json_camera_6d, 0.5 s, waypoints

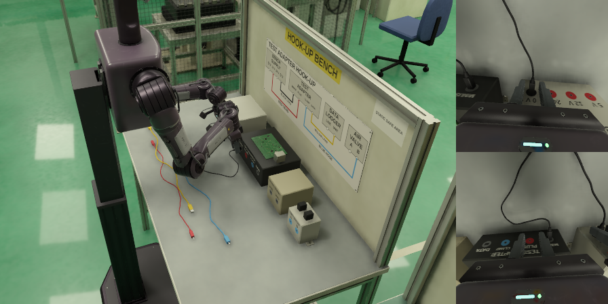R 34 -17 1878, 19 73 66, -36 -57 74, 29. L -8 -95 2037, 19 73 66, -36 -57 73, 29. Base. Camera 1237, 0 -79 -61
{"right": {"position": [0.034, -0.017, 1.878], "rotation": [-0.914, 0.377, -0.151, -0.358, -0.574, 0.736], "gripper": 0.029}, "left": {"position": [-0.008, -0.095, 2.037], "rotation": [-0.914, 0.376, -0.155, -0.361, -0.575, 0.734], "gripper": 0.029}, "base": [0.000, 0.000, 0.000]}

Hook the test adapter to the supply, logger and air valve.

{"right": {"position": [0.028, 0.012, 1.841], "rotation": [-0.956, 0.291, -0.045, -0.218, -0.598, 0.771], "gripper": 0.029}, "left": {"position": [-0.021, -0.117, 2.014], "rotation": [-0.840, 0.466, -0.277, -0.515, -0.526, 0.677], "gripper": 0.029}, "base": [0.000, 0.000, 0.000]}
